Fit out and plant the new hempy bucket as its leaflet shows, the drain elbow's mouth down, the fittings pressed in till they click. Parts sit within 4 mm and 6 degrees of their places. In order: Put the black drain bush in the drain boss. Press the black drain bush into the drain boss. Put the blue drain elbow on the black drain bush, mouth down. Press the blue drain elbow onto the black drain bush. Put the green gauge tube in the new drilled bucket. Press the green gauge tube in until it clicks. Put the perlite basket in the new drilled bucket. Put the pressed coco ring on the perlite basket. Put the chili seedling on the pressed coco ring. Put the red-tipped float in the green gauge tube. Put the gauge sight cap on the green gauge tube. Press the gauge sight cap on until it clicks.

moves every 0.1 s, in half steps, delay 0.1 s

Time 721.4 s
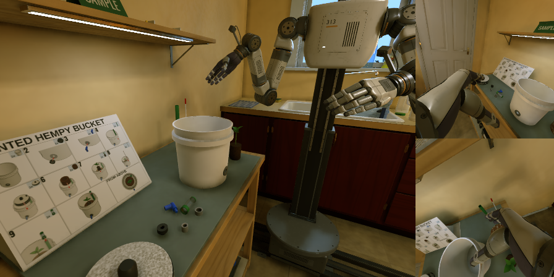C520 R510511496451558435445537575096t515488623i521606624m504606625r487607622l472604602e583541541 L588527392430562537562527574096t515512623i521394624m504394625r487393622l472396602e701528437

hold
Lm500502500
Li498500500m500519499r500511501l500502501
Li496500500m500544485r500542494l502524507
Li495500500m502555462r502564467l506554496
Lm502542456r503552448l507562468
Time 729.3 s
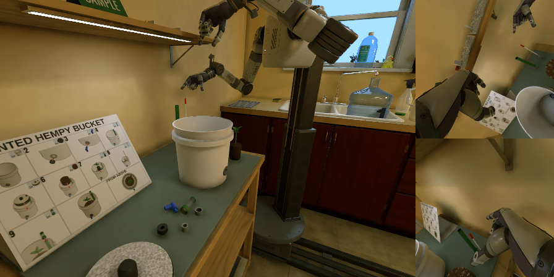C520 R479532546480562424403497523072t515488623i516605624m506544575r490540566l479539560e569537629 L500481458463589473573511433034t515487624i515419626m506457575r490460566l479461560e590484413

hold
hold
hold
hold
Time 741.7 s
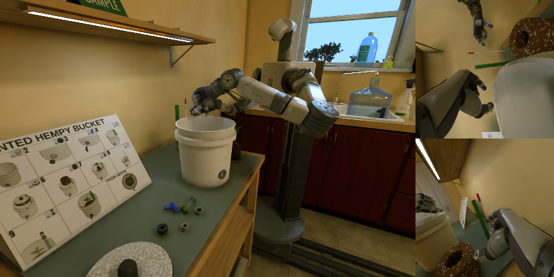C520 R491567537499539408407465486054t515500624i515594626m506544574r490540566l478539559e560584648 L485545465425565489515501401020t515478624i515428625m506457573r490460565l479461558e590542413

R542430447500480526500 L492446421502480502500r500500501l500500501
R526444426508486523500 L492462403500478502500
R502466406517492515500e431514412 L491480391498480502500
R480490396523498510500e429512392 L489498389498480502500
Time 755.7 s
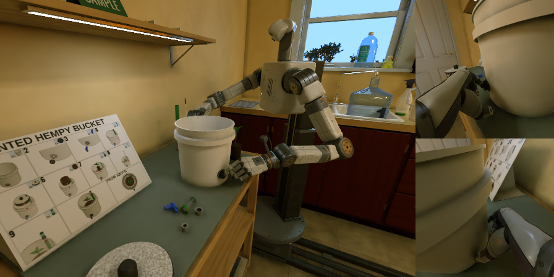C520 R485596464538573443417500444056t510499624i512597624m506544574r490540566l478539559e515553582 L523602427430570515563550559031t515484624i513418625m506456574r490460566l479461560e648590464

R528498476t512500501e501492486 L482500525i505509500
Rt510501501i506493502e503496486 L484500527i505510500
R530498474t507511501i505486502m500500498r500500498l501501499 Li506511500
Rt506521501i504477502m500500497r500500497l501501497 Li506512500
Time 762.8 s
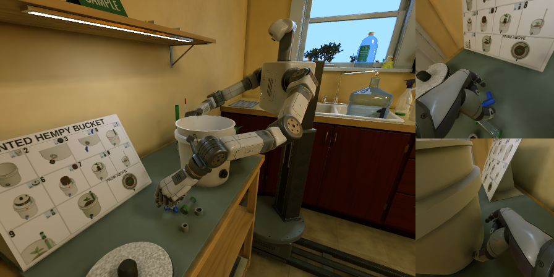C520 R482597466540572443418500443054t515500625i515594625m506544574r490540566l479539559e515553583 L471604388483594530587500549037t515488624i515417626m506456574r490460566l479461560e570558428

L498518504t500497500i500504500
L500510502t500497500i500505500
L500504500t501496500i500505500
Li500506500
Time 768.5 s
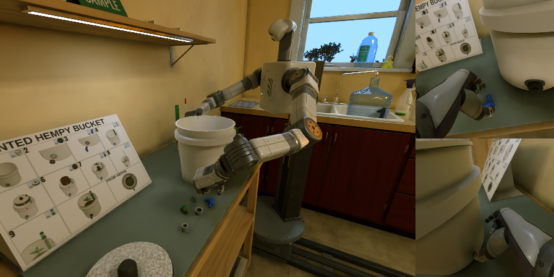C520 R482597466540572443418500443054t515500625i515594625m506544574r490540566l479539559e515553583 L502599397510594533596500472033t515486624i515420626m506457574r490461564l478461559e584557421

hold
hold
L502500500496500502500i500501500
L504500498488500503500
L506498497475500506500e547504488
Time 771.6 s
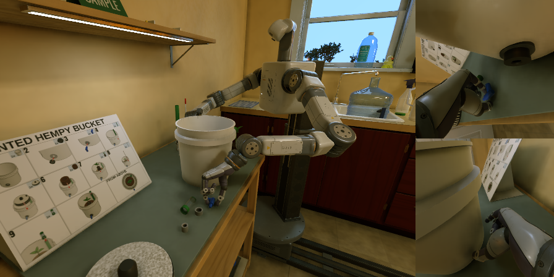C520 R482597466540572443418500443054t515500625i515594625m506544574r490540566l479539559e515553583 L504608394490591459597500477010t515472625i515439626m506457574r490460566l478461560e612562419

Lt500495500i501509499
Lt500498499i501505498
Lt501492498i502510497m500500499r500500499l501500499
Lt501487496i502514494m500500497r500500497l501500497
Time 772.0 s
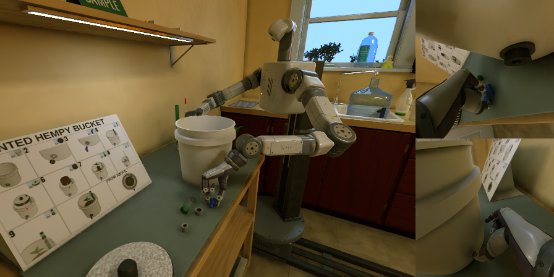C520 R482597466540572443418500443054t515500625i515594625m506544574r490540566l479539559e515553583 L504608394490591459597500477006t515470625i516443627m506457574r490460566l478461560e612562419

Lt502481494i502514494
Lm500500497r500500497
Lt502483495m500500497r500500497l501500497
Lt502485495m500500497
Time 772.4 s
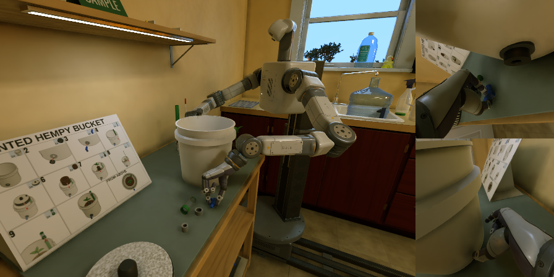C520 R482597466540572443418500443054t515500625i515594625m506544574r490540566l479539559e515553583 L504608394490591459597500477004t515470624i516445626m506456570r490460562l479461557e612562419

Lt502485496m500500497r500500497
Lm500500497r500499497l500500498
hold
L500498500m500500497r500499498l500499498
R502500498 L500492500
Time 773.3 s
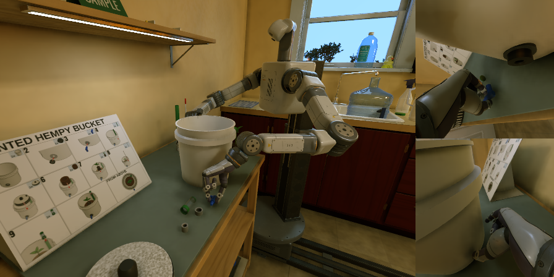C520 R483597465540572443418500443054t515500625i515594625m506544574r490540566l479539559e514553583 L504603394488590457596500473005t516470624i516444626m506456563r490459556l479460551e614558417

R506498497502498500500 L522458500472536504500r499499501l500499501
R504498498 L530468502464542503500r500500501
L536478505457542505500e555438484
L539486509454542502500e557448493
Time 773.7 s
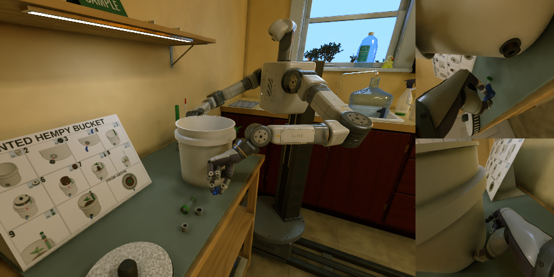C520 R484597465540573444419500442054t514500625i515594625m506544574r490540566l479539559e514553583 L509594394473578444586494450006t516470624i516444626m506455564r490458557l478458552e624546413

L543494514452540500500e554470502
L543500514450536498500
L543508516448534498500
L541510517446534496500
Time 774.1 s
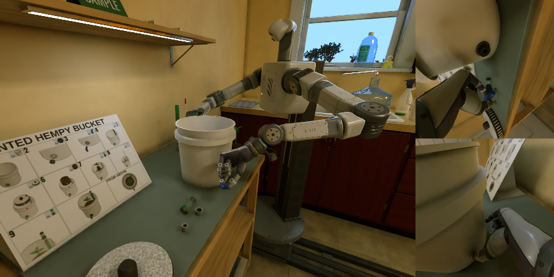C520 R484597465540573444419500442054t514500625i515594625m506544574r490540566l479539559e514553583 L517592396455555430570473434006t516470624i516444626m506455564r490458557l478458552e635543414

L537512519448532494500
L532514521448532492500
L528516522449532490500
L524518524447532490500
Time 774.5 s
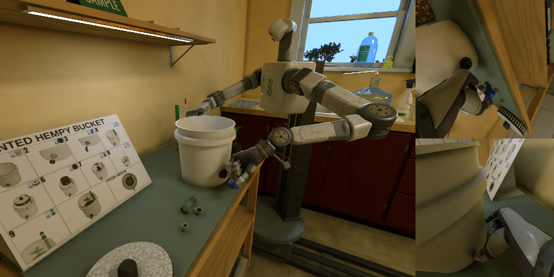C520 R484597465540573444419500442054t514500625i515594625m506544574r490540566l479539559e514553583 L523594400439530426552445435006t516470624i516444626m506455564r490458557l478458552e643544418

L520516526449532488500
L516516527449532488500
L510514527449534486500
L508516529449536486500
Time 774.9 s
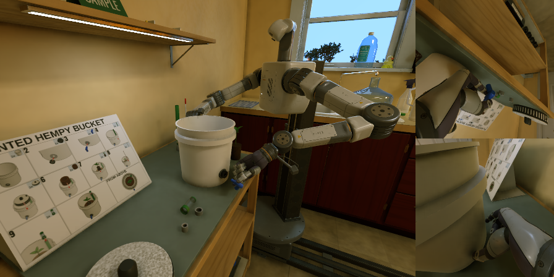C520 R484597465540573444419500442054t514500625i515594625m506544574r490540566l479539559e514553583 L526596405426512433535423447006t516470624i516444626m506455564r490458557l478458552e646545419

L502514530451536486500i502509497m500501501
L498512530451536484500l501501500
L494508528455534484500
L492508525459534487500i501508497
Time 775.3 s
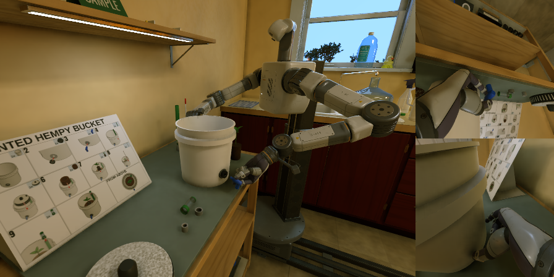C520 R484597465540573444419500442054t514500625i515594625m506544574r490540566l479539559e514553583 L526598412411499455514404476005t516470624i517444626m506456565r490458557l478459552e643540417

L492506521469526489500
L495504514481516492500
Rt501500500 L495500508490510497500
hold
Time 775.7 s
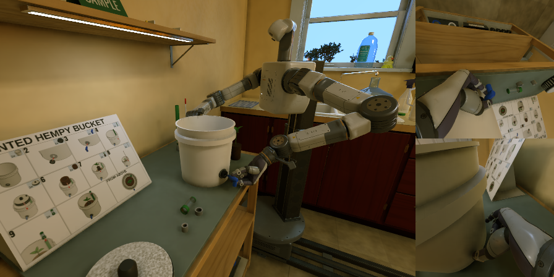C520 R484597465540573444419500442054t514500625i515594625m506544574r490540566l479539559e514553583 L525599417405497470505400493005t516470624i516444626m506456565r490458557l479459552e640538415

L500500500
hold
hold
L500502502500498498500
L498502504
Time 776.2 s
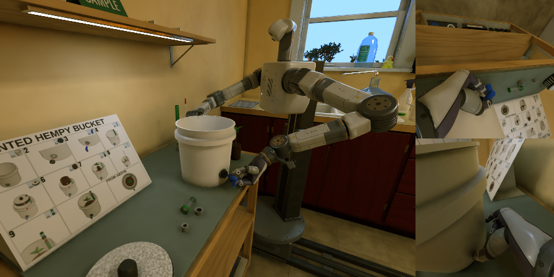C520 R484597465540573444419500442054t515499625i515594625m506544574r490540566l479539559e514553583 L525599417404497472505400494005t516470624i516444626m506456565r490458557l479459552e640537414

L496502506500500498500
L494502505500500496500
L493502507
Rt501499499 L493502507
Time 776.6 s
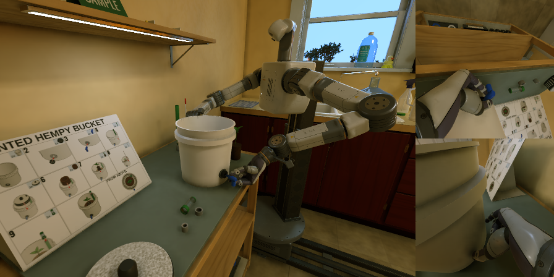C520 R484597465540573444419500442054t515499625i515594625m506544574r490540566l479539559e514553583 L524600418404499471502400494005t516470624i516444626m506456565r490458557l479459552e637536413

L493502509
L491500511
L489498513
Rt500501500 L489500511
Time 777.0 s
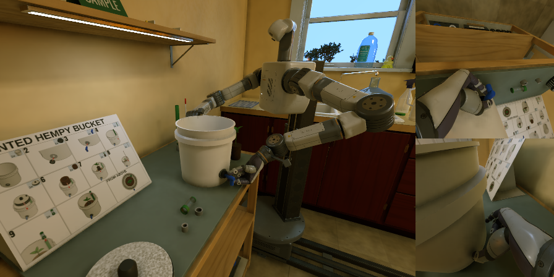C520 R484597465540573444419500442055t515499624i515594625m506544574r490540566l479539559e514553583 L522600420404499471502400494005t516470624i516444626m506456565r490458557l479459552e635537413

Rt500501501 L491500507
L496500504
hold
L500500502
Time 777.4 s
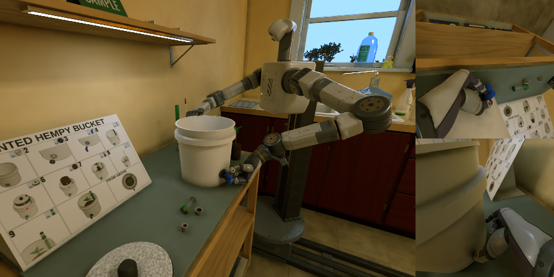C520 R484597465540573444419500442055t515499625i515594625m506544574r490540566l479539559e514553583 L521600422404500471502400494005t516470624i516444626m506456565r490458557l479459552e634538412

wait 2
L500500500
Lt500496499i500504499
Lt500501500i500501500
Lt500502500i500498500
Lt500504500i500496500
Lt500505500i499491499m500500502r500500502l500500502
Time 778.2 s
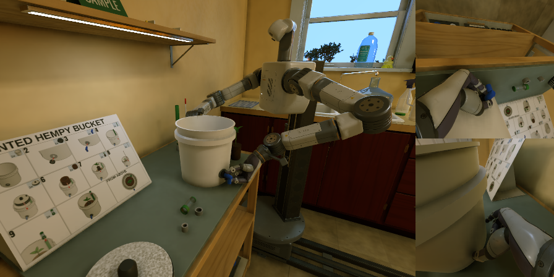C520 R484597465540573444419500442055t515499625i515594625m506544574r490540566l479539559e514553583 L521600422404500471502400494007t516472625i516443626m506456565r490458557l479459552e634538412

Lt500503500m500502504r500500503l500502503
Lt500498500i499495499m500502504r500501504l500501505
Lt500496500m500502504r500500504
Lm500500502r500500502l501500504
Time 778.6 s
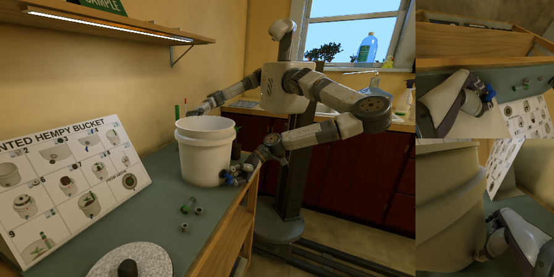C520 R484597465540573444419500442055t515499625i515594625m506544574r490540566l479539559e514553583 L521600422404500471502400494014t516475624i515435625m506458569r490458560l478461555e634538412

Li500501500m500500502r500500502l500500502
Lm500500502r500500502
Lm500500502l500500501
Lm500499502r500501501
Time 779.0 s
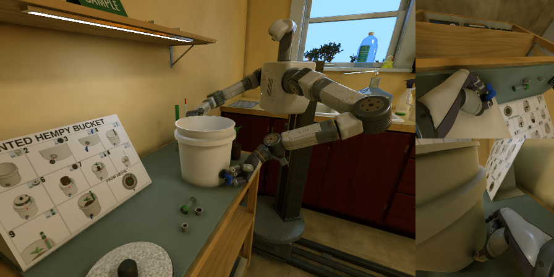C520 R484597465540573444419500442055t515499625i515594625m506544574r490540566l479539559e514553583 L521600422404500471502400494010t516472625i515435625m506458572r490458564l478461559e634538412

Lr500501501
hold
Lm500499501r500501501
hold
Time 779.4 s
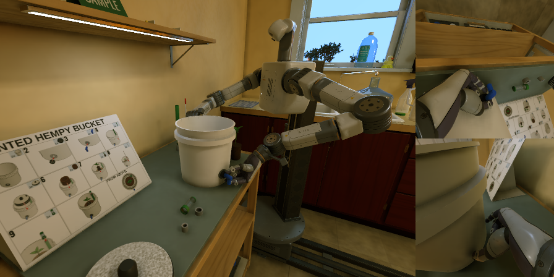C520 R484597465540573444419500442055t515499625i515594625m506544574r490540566l479539559e514553583 L521600422404500471502400494010t516472625i515435625m507457573r490459565l478461560e634538412

hold
hold
hold
hold
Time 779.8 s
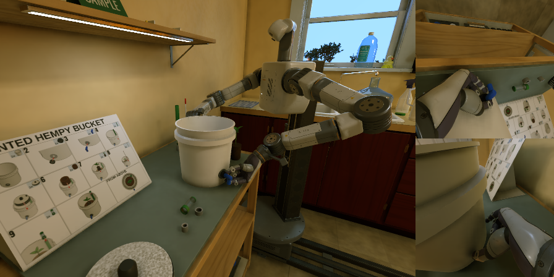C520 R484597465540573444419500442055t515499625i515594625m506544574r490540566l479539559e514553583 L521600422404500471502400494011t516472625i515435625m507457574r490460566l478461560e634538412

hold
hold
hold
hold
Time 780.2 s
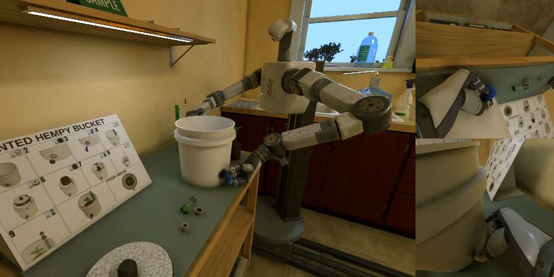C520 R484597465540573444419500442055t515499625i515594625m506544574r490540566l479539559e514553583 L521600422404500471502400494011t516472625i515435625m507457574r490460566l478461560e634538412

L498502498493498507500
L498502496487498513500
L498502498489498511500
L500500498496500506500e513524513
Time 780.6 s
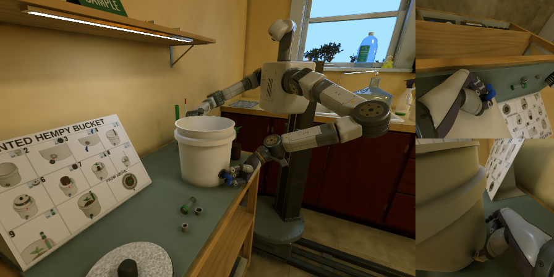C520 R484597465540573444419500442054t515500625i515594625m506544574r490540566l479539559e514553583 L520600421405493471508400500011t516472625i515435625m507457574r490460566l478461560e637545416

Le507510507
R500500500 L500502500
hold
hold
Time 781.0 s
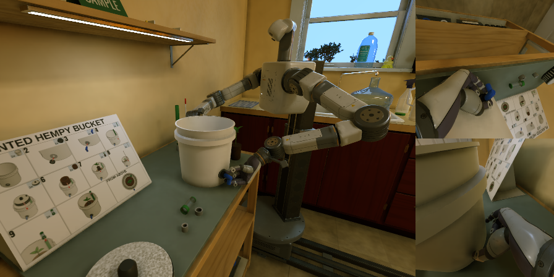C520 R484597465540573444419500442055t515500625i515594625m506544574r490540566l479539559e514553583 L520600421405491471509400501011t516472625i515435625m507457574r490460566l478461560e638546416

Lt499495500i500504500
hold
L502502500500500500500t499495500i500504500
Lt500500499i500504500
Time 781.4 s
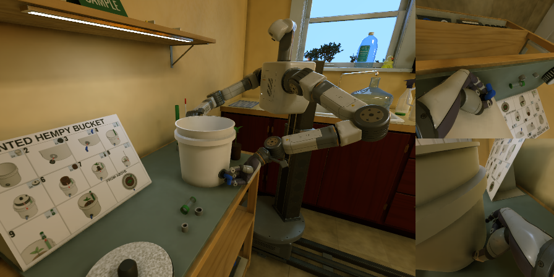C520 R484597465540573444419500442055t515500625i515594625m506544574r490540566l479539559e514553583 L520600421405491471509400500007t515470625i515438625m507457574r490460566l478461560e638546416

Lt500500499i500504500
Li500504500
Li501505500
Lt501497499i501502499
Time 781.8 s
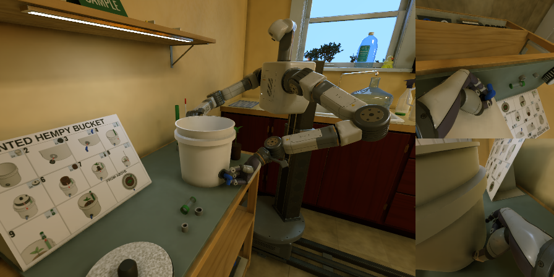C520 R484597465540573444419500442055t515499625i515594625m506544574r490540566l479539559e514553583 L520600421405492471508400500006t515470624i516442626m507457574r490460566l478461560e638546416

L500502500500500500500t501491498i501507497m500500498r500500499l501500499
Lt502486496i502511495m500500497r500500497l501500497
Lt502485496i502513495m500500497
Li502512496m500500497r500500497
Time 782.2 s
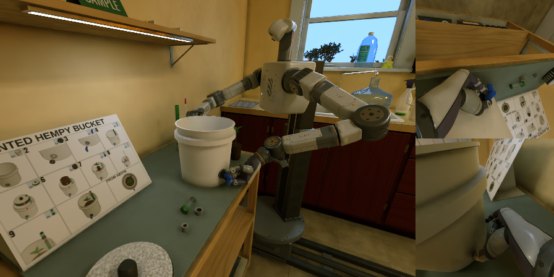C520 R484597465540573444419500442055t515499625i515594625m506544574r490540566l479539559e514553583 L520600421405492471508400500004t515469624i516444625m507457572r490460564l479461558e637546416

Lt501486496m500500497r500500497l501500497
L500500500502500500500m500500497
L500500500502500498500m500500497r500500497
L500498500507500493500m500500497r500499497l500500498
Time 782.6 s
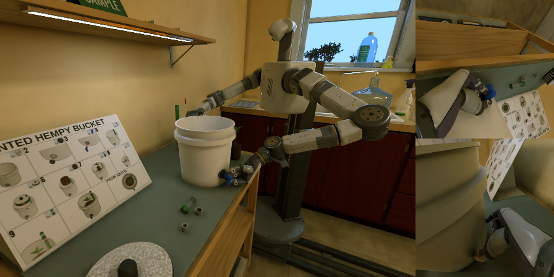C520 R484597465540573444419500442055t515499625i515594625m506544574r490540566l479539559e514553583 L520600421405493471508400500004t515469624i516444625m507456569r490460561l479461555e637545416

Ri500500501 L500498502511500487500
L498496502515500483500m500500497r500499498l500499498
L498496502516500481500
L498496502513500485500m500499497r499499498
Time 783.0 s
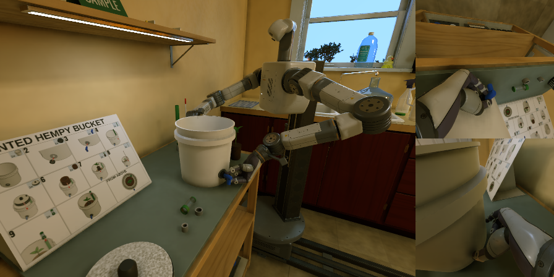C520 R484597465540573444419500442055t515500625i515595626m506544574r490540566l479539559e514553583 L520600422404504471498400491004t515469624i516444625m507456565r491459558l479460553e630532410

L498498502509500489500e479466490
Lr499499499l500499499
L500500500502500498500
Ri501499499 L500500498
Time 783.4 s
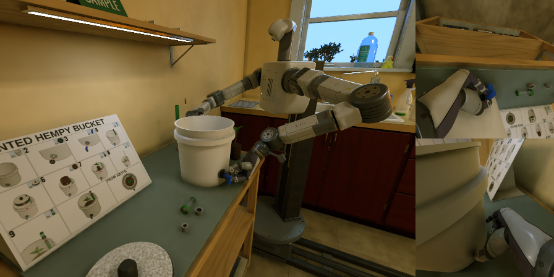C520 R484597465540573444418500442055t514500625i514595626m506544574r490540566l479539559e514553583 L520600422405512471492401486004t515469624i516444625m507455563r490458556l479459552e627528409

Lr500498499l500499499
Ri501499499
Rt501500499i501499500
hold
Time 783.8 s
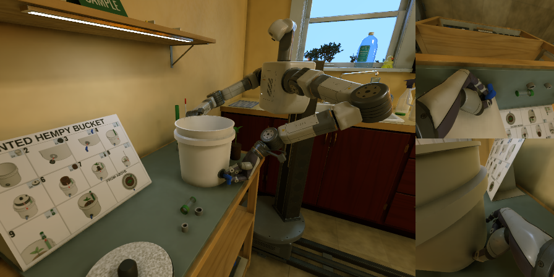C520 R484597465540573444419500442055t514499624i515595625m506544574r490540566l479539559e514553583 L520600422405512471492401486004t515469624i516444625m507455563r490457556l478458551e627528409

R500500498498500500500 L500500500
R500500498498502498500t501500500i501498501 L498500502e504506500
R498500498 L498500502498502498500e506512502
Rt502500501 L498500504e508514503
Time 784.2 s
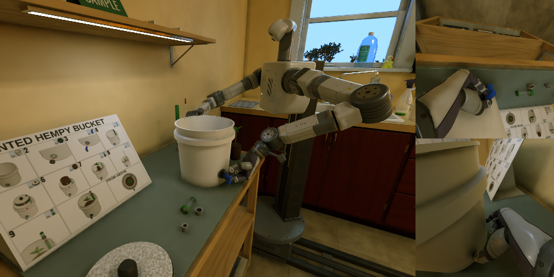C520 R483597465540572443418501443055t514499624i515594625m506544574r490540566l479539559e515553583 L520600422405512471491401486004t515469624i516444625m507455563r490457556l478458551e628529409

Le502508502
L498500502
hold
Rt503502501
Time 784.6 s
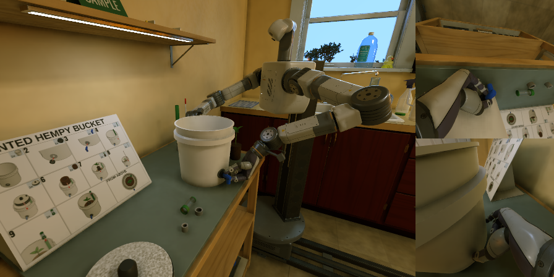C520 R483597465540572443418501443055t514498625i515594625m506544574r490540566l479539559e515553583 L520600422405513472491401486004t516469624i516444625m507455563r490457556l478458551e628530410

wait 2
Rt503502500i501499501 L498500504
L498500504498502498500
L496500506
Ri501499500
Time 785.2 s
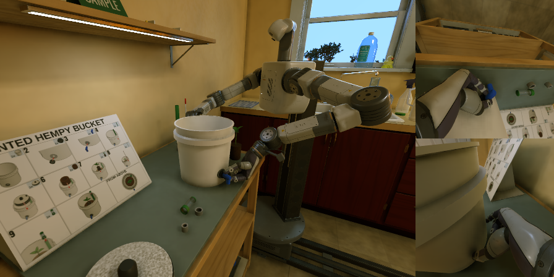C520 R483597465540572443418501443055t514499624i515595626m506544574r490540566l479539559e515553583 L519600422405513472490401487004t516469624i517444625m507455563r490457556l478458551e628530409

L498500504500502500500
hold
Rt504502500
hold
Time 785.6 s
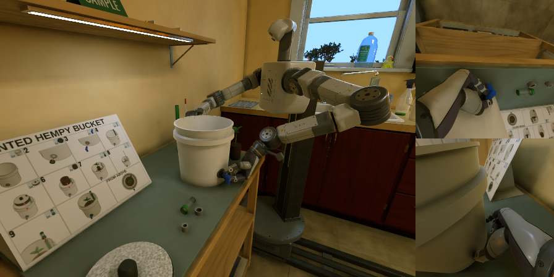C520 R483597465540572443418501443055t514499624i515595625m506544574r490540566l479539559e514553583 L519600423405513472490401488004t516469624i517445625m507455563r490457556l478458551e627530409

hold
R504500496i502498500
R502500498t505501501
R500500500
Ri501498501
Ri501498501
R502500498
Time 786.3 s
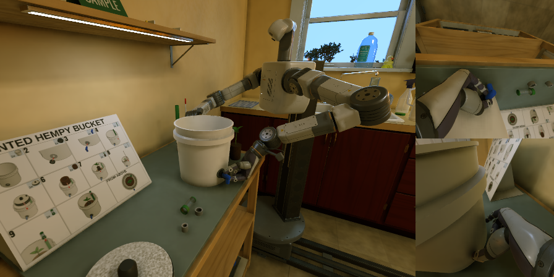C520 R482597466540572443418501443055t516499625i516594626m506544574r490540566l479539559e514553583 L519600423405513472490401488004t516469624i517445625m507455563r490457556l478458551e627530409

Rt504502500
Ri500498500 Lt498486496
Rt503502500
Lt499493498i501505498
Lt501500500i501500500
Lt500502500i500498500
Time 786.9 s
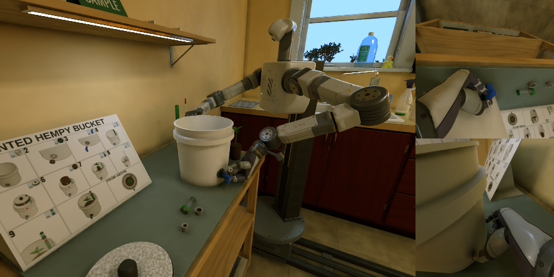C520 R483597466540572443418500443055t515499624i515594625m506544574r490540566l479539559e514553583 L519600423405513473490401488005t516469624i517444625m507455563r490457556l478458551e627530409

Rt503503501 Lt500504500i499496500
hold
hold
Ri500499500 Lt500499500i499496501
